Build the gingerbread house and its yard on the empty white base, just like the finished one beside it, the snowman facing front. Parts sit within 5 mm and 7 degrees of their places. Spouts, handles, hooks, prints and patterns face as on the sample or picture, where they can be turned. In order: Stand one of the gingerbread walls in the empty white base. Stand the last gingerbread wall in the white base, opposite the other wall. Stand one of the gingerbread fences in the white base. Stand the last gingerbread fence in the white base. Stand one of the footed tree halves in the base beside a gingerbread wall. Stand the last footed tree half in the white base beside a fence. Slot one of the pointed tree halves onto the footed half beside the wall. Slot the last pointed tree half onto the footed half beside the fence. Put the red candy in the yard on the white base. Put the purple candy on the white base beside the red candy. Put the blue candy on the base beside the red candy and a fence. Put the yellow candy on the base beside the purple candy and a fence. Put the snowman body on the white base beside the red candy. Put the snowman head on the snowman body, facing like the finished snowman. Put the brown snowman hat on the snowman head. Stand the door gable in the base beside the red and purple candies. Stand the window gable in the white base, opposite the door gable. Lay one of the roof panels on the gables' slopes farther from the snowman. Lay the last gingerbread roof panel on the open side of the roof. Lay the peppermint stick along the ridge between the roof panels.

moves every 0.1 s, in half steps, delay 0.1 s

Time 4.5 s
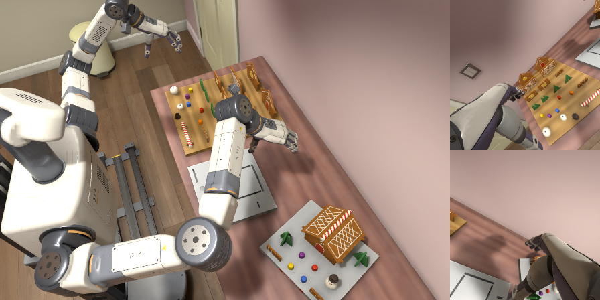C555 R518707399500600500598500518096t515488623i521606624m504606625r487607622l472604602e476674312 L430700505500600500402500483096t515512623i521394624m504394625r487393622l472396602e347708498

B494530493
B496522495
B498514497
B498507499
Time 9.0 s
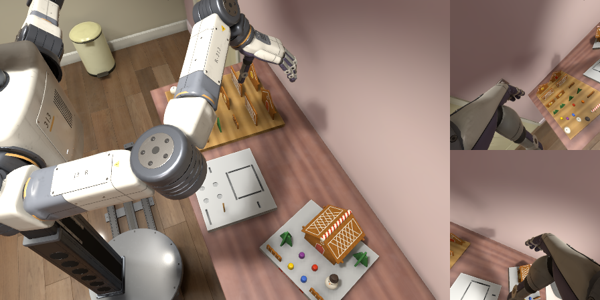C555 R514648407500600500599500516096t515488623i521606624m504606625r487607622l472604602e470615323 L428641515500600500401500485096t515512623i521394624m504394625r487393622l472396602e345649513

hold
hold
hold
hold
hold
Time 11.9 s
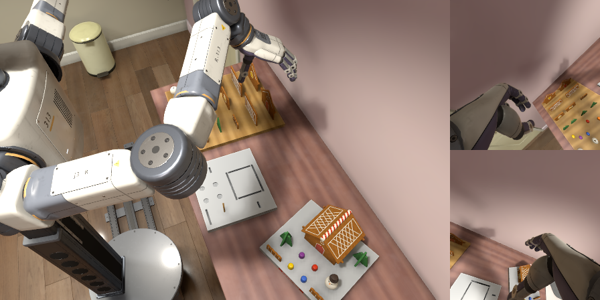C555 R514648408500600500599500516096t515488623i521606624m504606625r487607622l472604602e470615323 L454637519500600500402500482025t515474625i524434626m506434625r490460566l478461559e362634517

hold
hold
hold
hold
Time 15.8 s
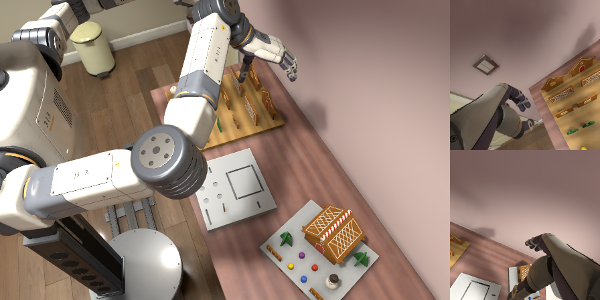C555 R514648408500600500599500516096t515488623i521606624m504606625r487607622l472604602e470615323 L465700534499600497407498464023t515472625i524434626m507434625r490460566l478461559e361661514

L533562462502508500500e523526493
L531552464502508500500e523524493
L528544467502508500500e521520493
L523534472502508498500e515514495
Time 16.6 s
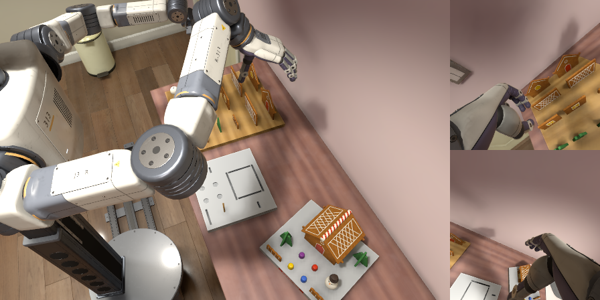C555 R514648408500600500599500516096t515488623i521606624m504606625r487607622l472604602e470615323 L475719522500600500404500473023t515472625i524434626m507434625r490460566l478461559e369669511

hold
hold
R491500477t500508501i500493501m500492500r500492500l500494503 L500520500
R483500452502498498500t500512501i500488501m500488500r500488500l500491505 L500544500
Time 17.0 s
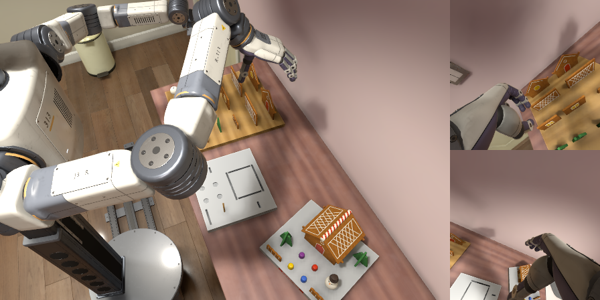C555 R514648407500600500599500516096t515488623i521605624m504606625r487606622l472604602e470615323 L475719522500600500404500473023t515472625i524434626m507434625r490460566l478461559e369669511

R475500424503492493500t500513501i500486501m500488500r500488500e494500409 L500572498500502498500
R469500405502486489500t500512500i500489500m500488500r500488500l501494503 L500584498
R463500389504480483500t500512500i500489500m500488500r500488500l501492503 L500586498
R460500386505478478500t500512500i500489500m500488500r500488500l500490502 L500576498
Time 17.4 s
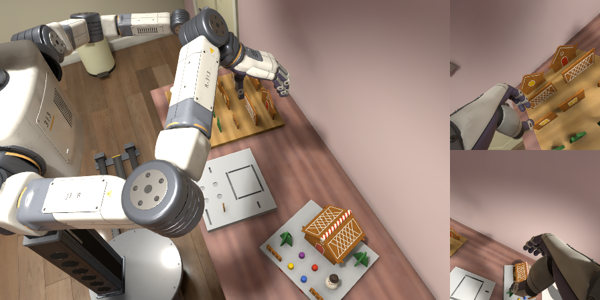C555 R509648392506600502597494522071t515504624i521589626m504590625r488590622l472594607e469615307 L475734522500600500403500474023t515472625i524434626m507434625r490460566l478461559e370675509

R458500384507474478500t500512500i500489500m500488500r500488500l500489501 L500560500
R458502384507474478500t500511500i500488500m500488500r500488500l500488500e428532350 L500540498
R460510386510474479500t500509500i500489500m500489500r500489500l500488500 L500518500
R461522388510474479500t500507500i500494500m500495500r500495500l500495500 L498508500
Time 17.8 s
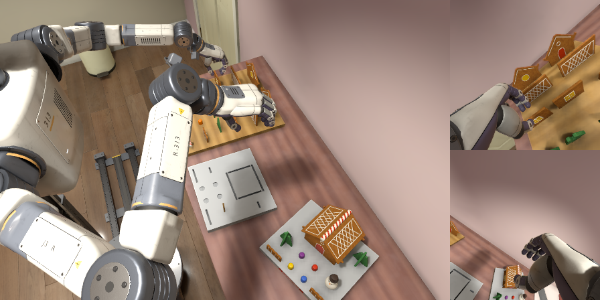C555 R502648369521597509590477537041t515518624i521574626m504575625r488575622l473579609e459622277 L475745522501600500403501474023t515472625i524434626m507434625r490460566l478461559e371681505

R465548397512474479500t500502500i500497500m500496500r500497500l500495500 L498502502
R470574412512474481500t500503500l500497500
R477594431513474483500t500504499i500496499m500497499
R482606445514474480500t500501500i500499500m500499500r500499500
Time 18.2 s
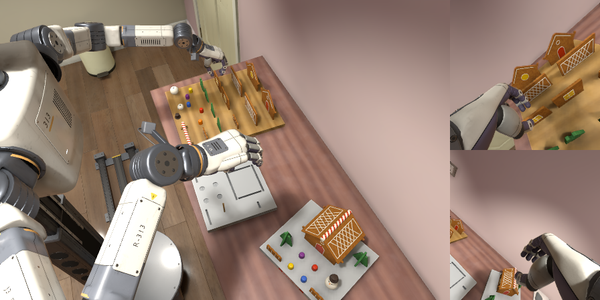C555 R496659350532592522577461550032t515523625i521570626m504570625r488570622l473573609e436633252 L475745522501600500403501474023t515472625i524434626m507434625r490460566l478461559e371681505

R486612456516474480500
R488610464515476482500t500499500
R492584475512480487500i500501500
R495552489508486492500
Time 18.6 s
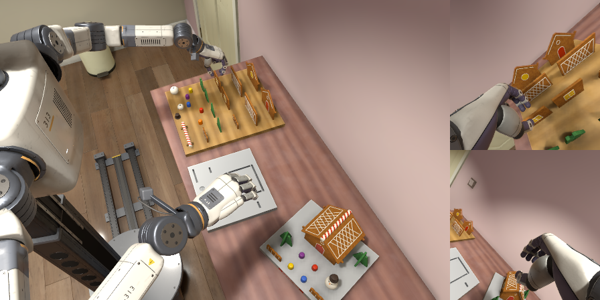C555 R493680342538585537562447558030t515524624i521569626m504569625r488570622l473572609e417641241 L475745522501600500403501474023t515472625i524434626m507434625r490460566l478461559e371681505

R499536496507492496500
R499532496505494497500
R499530496505494497500
R499530494505492495500
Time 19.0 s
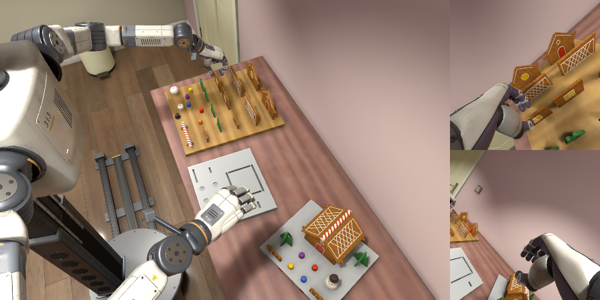C555 R493687341539582543556442559030t515524624i521569626m504569625r488570622l473572609e414643241 L475745522501600500403501474023t515472625i524434626m507434625r490460566l478461559e371681505

R499532494505492495500
R499532494503492495500
R497532497503494497500
R497532497503494497500
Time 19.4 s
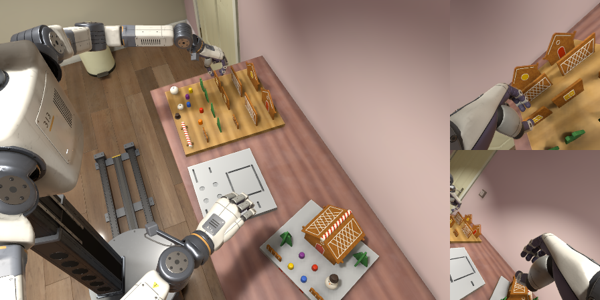C555 R492694340539579547551439560030t515524624i521569626m504569625r488570622l473572609e413648241 L475745522501600500403501474023t515472625i524434626m507434625r490460566l478461559e371681505

R497532497503496497500
R499532496503496497500
R499530496503496497500e481550508
R501530494503494497500e479550509
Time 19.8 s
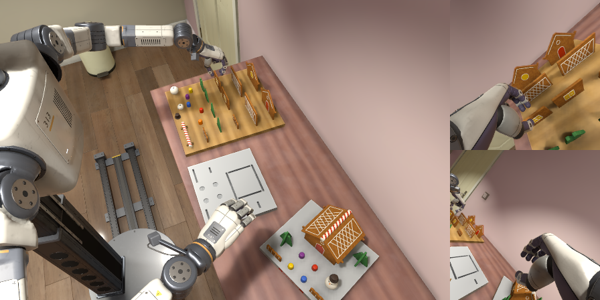C555 R492700339539577551548436560030t515524624i521569626m504569625r488570622l473572609e410656241 L475745522501600500403501474023t515472625i524434626m507434625r490460566l478461559e371681505

R499532494503494497500e482546510
R499552494505496497500
R499586494503496497500
R498612492502496498500
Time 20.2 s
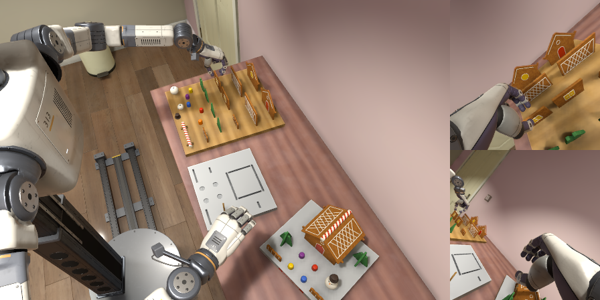C555 R492708338538575554545434560030t515524624i521569626m504569625r488570622l473572609e406667244 L475745522501600500403501474023t515472625i524434626m507434625r490460566l478461559e371681505

R499620494
R499610496
R498602498
R498578500500500500500
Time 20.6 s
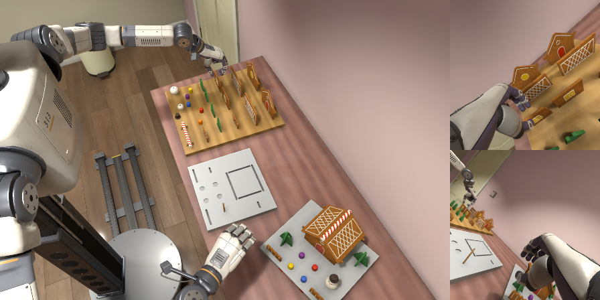C555 R492731337538574555543433560030t515524624i521569626m504569625r488570622l473572609e401685252 L475745522501600500403501474023t515472625i524434626m507434625r490460566l478461559e371681505

R498560500
R500534500
hold
hold
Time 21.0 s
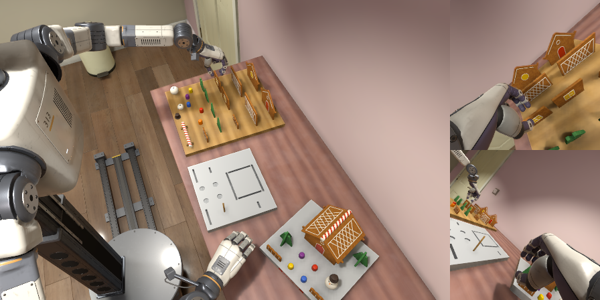C555 R491742337538574556543433560030t515524624i521569626m504569625r488570622l473572609e399693258 L475745522501600500403501474023t515472625i524434626m507434625r490460566l478461559e371681505

hold
L500516500
L500532502
L500540500
L500532500
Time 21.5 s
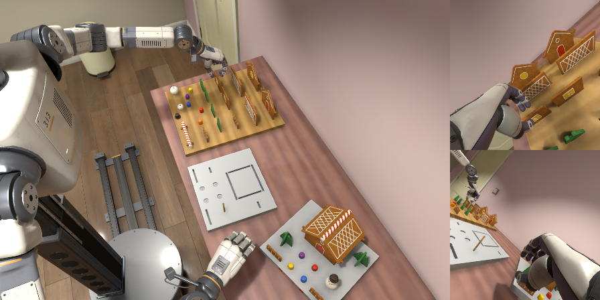C555 R491742337538574555543433560030t515524624i521569626m504569625r488570622l473572609e399693258 L475748522501600500403501474023t515472625i524434626m507434625r490460566l478461559e372683504

L500518500
hold
hold
hold
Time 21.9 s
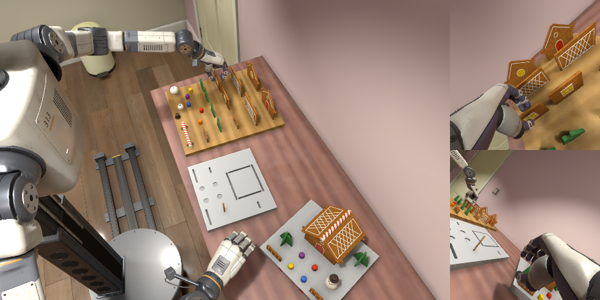C555 R491742337538574555543433560030t515524624i521569626m504569625r488570622l473572609e399693258 L475752522501600500403501474023t515472625i524434626m507434625r490460566l478461559e373685503

Lt500494500i498503500m498504500
hold
Lt500494500m499504499
Lt501493500i499503500m499505499
Lt501493499i500503500m499505499
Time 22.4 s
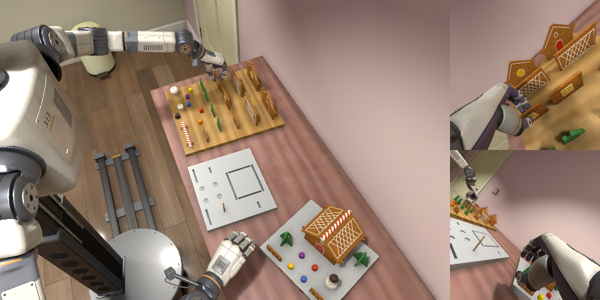C555 R491742337538574555543433560030t515524624i521569626m504569625r488570622l473572609e399693258 L475752522501600500403501474014t515466625i522437626m505438625r490460566l478461559e373685503

Lt501494499i500503500m499504499
Li500504499m500505498
Lt500497499i499504499m500505498
Lt500495499i499505499
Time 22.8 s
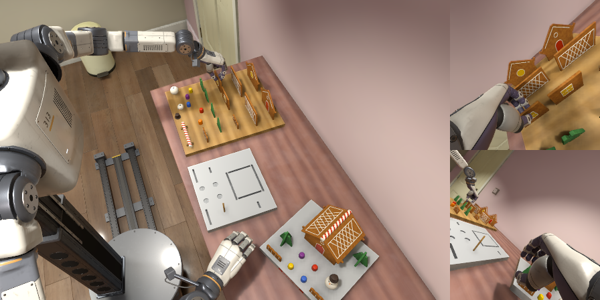C555 R491742337538574555543433560030t515524624i521569626m504569625r488570622l473572609e399693258 L475752522501600500403501474004t516461624i522441625m504442624r490460566l478461559e373685503

Lt500492498m501505498
Lt500491497i500504499
Lt499489497i500505498
Lt499489496i500506498
L500492500
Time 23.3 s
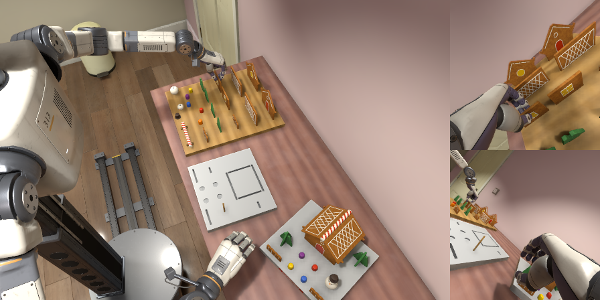C555 R491742337538574555543433560030t515524624i521569626m504569625r488570622l473572609e399693258 L475752522501600500403501474002t516460624i521443625m505444624r490460566l478461559e373685503

L500478500
L500464500
L500460500
L500468500
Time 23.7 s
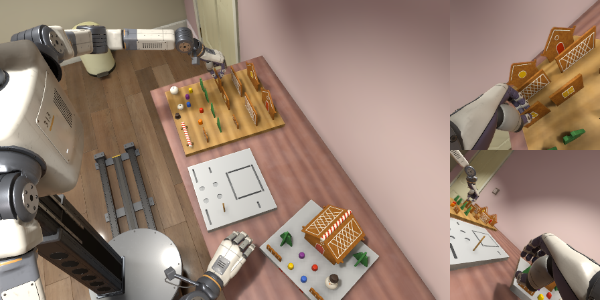C555 R491742337538574555543433560030t515524624i521569626m504569625r488570622l473572609e399693258 L475749522501600500403501474001t516460624i522443625m505444624r490460566l478461559e372683504

L500484500
hold
hold
hold
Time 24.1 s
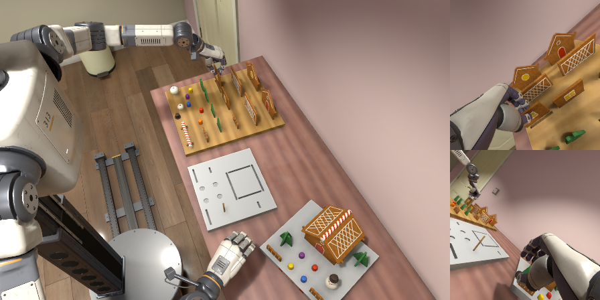C555 R491742337538574555543433560030t515524624i521569626m504569625r488570622l473572609e399693258 L475745522501600500403501474001t516460624i522443625m505444624r490460566l478461559e371681505

L500478498
L501454494
L505432478500502500500
L509430455498508500500
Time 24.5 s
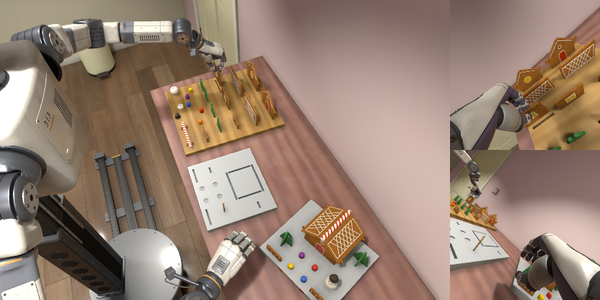C555 R491742337538574555543433560030t515524624i521569626m504569625r488570622l473572609e399693258 L475739522501600500403501474001t516460624i522443625m505444624r490460566l478461559e371679506

L516448425498518500500
L520474403500526500500
L521494393500534500500
L522498395500538500500
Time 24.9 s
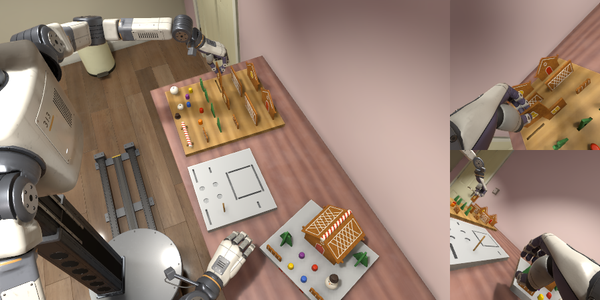C555 R491742337538574555543433560030t515524624i521569626m504569625r488570622l473572609e399693258 L478730506500600500401500487001t516460624i522443625m505444624r490460566l478461559e371677508

L522500395498540500500
L520500395498538500500
L520500395498538500500
L522500395500540500500
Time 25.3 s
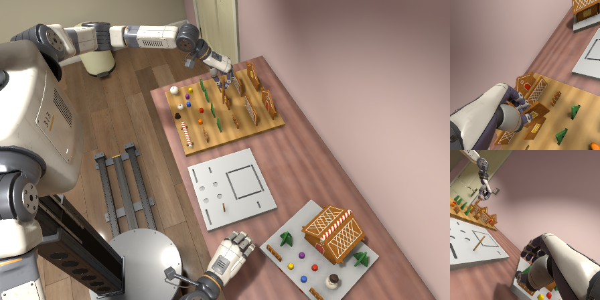C555 R491742337538574555543433560030t515524624i521569626m504569625r488570622l473572609e399693258 L483730485500600499401500514001t516460624i522443625m505444624r490460566l478461559e377681505

L522500395500540500500
L522500397500540500500
L520500397498538500500
L520500397498538498500
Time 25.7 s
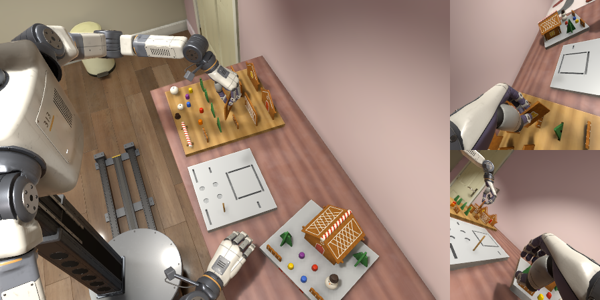C555 R491742337538574555543433560030t515524624i521569626m504569625r488570622l473572609e399693258 L487730464500600500409500541001t516460624i522443625m505444624r490460566l478461559e386686500

L520500395498538498500
L520500397500538500500
L522498397500538500500
L522498397498540500500
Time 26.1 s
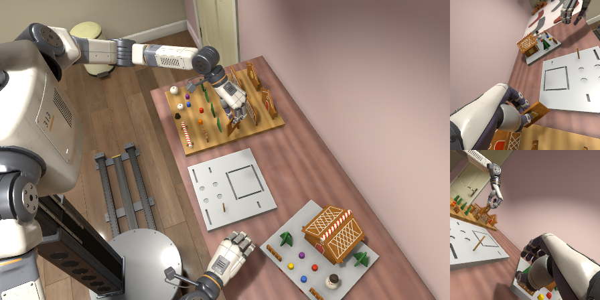C555 R491742337538574555543433560030t515524624i521569626m504569625r488570622l473572609e399693258 L492730443500600499423500563001t516460624i522443625m505444624r490460566l478461559e398691492

L522498395498540500500
L520500397500538500500
L520500397500538500500
L522500395498538500500
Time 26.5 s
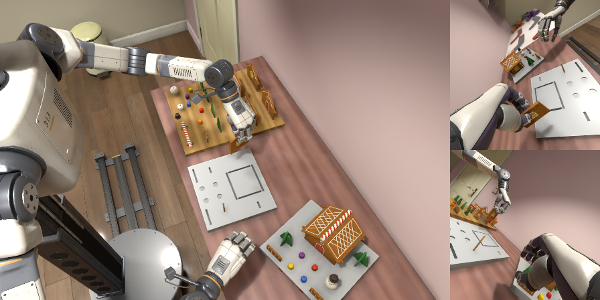C555 R491742337538574555543433560030t515524624i521569626m504569625r488570622l473572609e399693258 L496730422499600499443501582001t516460624i522443625m505444624r490460566l478461559e411693482

L522498395498538500500
L520502395500536500500
L520514397500530500500
L518530406500522498500
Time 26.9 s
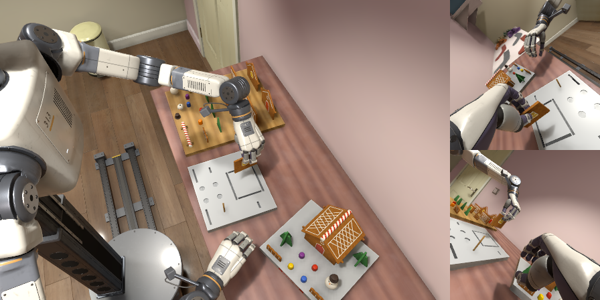C555 R491742337538574555543433560030t515524624i521569626m504569625r488570622l473572609e399693258 L501731401499600499466501594001t516460624i522443625m505444624r490460566l478461559e424692468

L512550436500512498500
R500500500 L507562468
L502558489500502500500
L500540498
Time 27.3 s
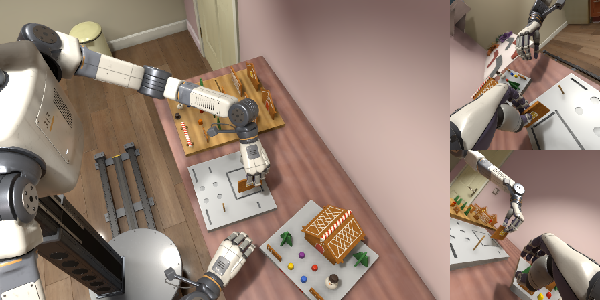C555 R491742337538574555543433560030t515524624i521569626m504569625r488570622l473572609e399693258 L503741389499600499474501596001t516460624i522443625m505444624r490460566l478461559e430693455

L498520500
L500508500
hold
L500500500
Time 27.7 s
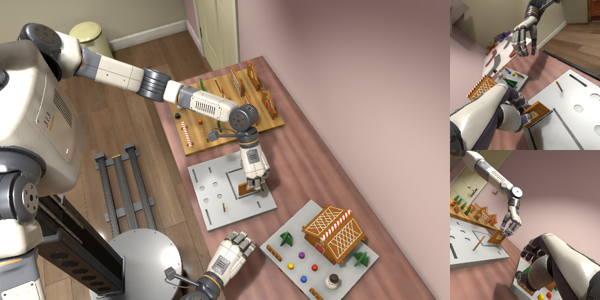C555 R491742337538574555543433560030t515524624i521569626m504569625r488570622l473572609e399693258 L503745389499600499474501597001t516460624i522443625m505444624r490460566l478461559e429694454

hold
hold
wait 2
L496510501498500498500
L494522501495502497500
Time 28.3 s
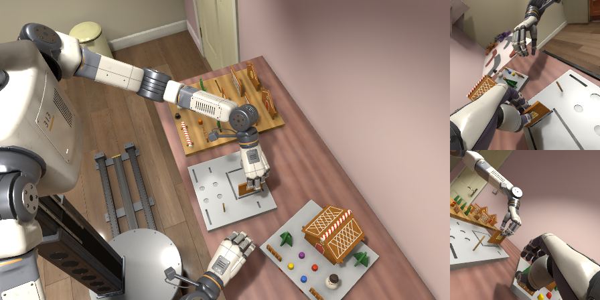C555 R491742337538574555543433560030t515524624i521569626m504569625r488570622l473572609e399693258 L503745389499600499474501597001t516460624i522443625m505444624r490460566l478461559e429694454

L494524501
L500514498
L500510498
L500512500
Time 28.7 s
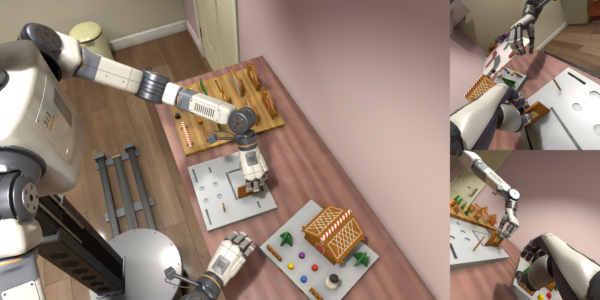C555 R491742337538574555543433560030t515524624i521569626m504569625r488570622l473572609e399693258 L502749389500600497475503597001t516460624i522443625m505444624r490460566l478461559e428696454

L500512500
L500512500
L500510500
L500510502
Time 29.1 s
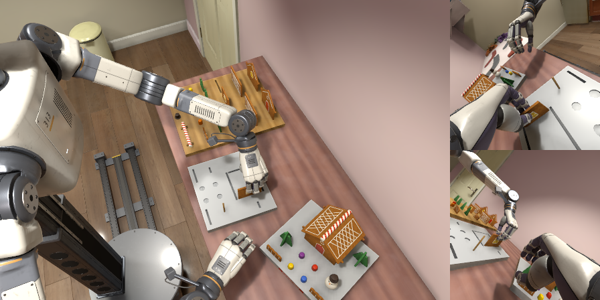C555 R491742337538574555543433560030t515524624i521569626m504569625r488570622l473572609e399693258 L502752389500600497475503597001t516460624i522443625m505444624r490460566l478461559e428696453

L500504500
hold
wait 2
Lt499499500i500503499m500502499
L500500500t499500500i500501500m500501500
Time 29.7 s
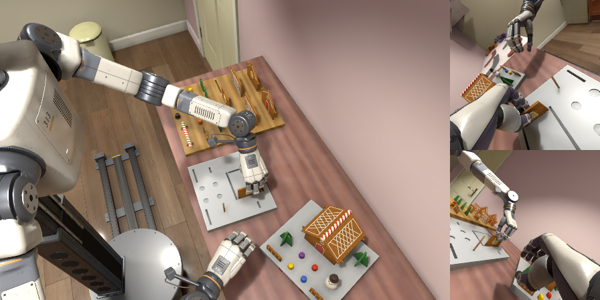C555 R491742337538574555543433560030t515524624i521569626m504569625r488570622l473572609e399693258 L502752389500600497475503597001t516460624i522443625m505444624r490460566l478461559e427697452

Lt500502500i500498500m500498500
L500496500t500503499i500495500m500495500
L500484502t500510499i500491500m500490500
L500468502t500510500i501492500m501492501
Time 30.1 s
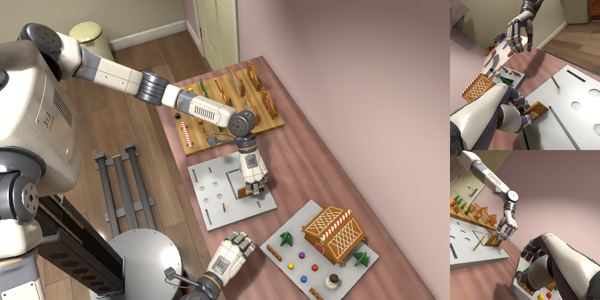C555 R491742337538574555543433560030t515524624i521569626m504569625r488570622l473572609e399693258 L502752389500600497475503597006t516462624i522441625m505442624r490460566l478461559e427697452

L499452515i501497500m501496501
L494446530500498500500i502500500m501500501
L491450561500488500500
L486466583500478502500
